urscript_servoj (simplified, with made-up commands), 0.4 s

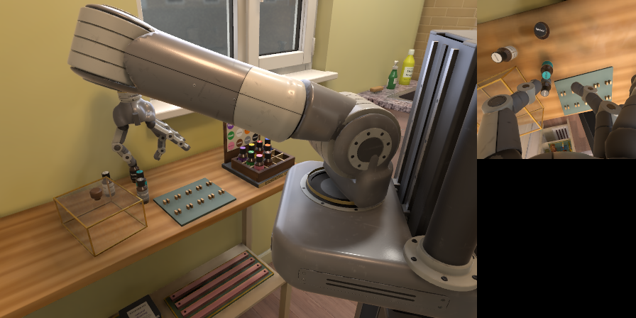R joints -24 68 -76 91 37 91 54, 606 -222 130, -5 -3 -100, -79 -61 6, 53, tips 0 -39 176, 30 124 157, 0 37 178, -30 124 157. Torso joints 817. Base. Camera 117 515 543, 23 -86 -45, -97 -25 -1
servoj([-0.4161, 1.1808, -1.3305, 1.5907, 0.6387, 1.5952, 0.9400])
rq_move(166)
set_thumb([0.000, -0.039, 0.176])
set_index([0.030, 0.124, 0.157])
set_middle([0.000, 0.037, 0.178])
set_ring([-0.030, 0.124, 0.157])
set_torso([0.817])
set_base([0.000, 0.000, 0.0000])

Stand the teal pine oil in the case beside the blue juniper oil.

servoj([-0.4066, 1.2219, -1.3037, 1.5480, 0.6849, 1.5758, 0.9749])
rq_move(167)
set_ring([-0.030, 0.124, 0.158])
set_base([0.000, 0.000, 0.0003])
